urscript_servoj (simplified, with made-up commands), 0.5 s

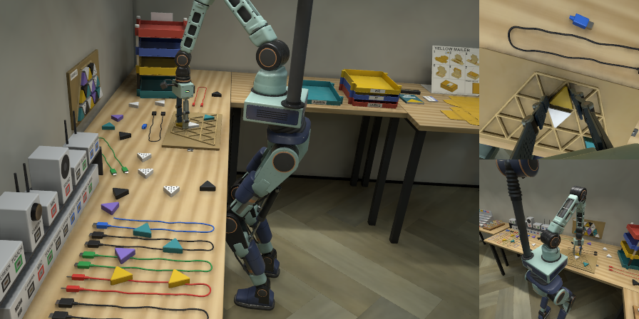R joints 13 38 9 126 -19 17 -31, 405 -31 42, 0 1 -100, 68 -73 -1, 52. Torso joints 360. Base. Camera -204 1808 788, 16 -89 -43, -97 -21 7
servoj([0.2311, 0.6649, 0.1617, 2.2019, -0.3265, 0.2992, -0.5362])
rq_move(159)
set_torso([0.360])
set_base([0.000, 0.000, 0.0000])

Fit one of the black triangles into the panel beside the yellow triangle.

servoj([0.1830, 0.6179, 0.1924, 2.1179, -0.2575, 0.4279, -0.4610])
rq_move(138)
